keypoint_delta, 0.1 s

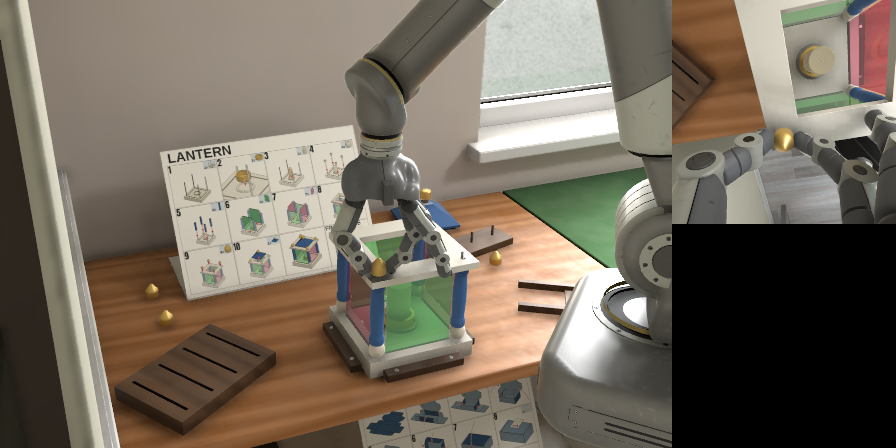R 60 591 1078, 0 100 0, 99 0 13, 18, tips 0 -22 176, 30 95 176, 0 19 178, -30 95 176. Base. Camera 793, 0 44 90, 100 1 0

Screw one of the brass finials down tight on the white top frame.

R501499498517500511486500487t500513495i500500500m500480492r500501499 B500500500
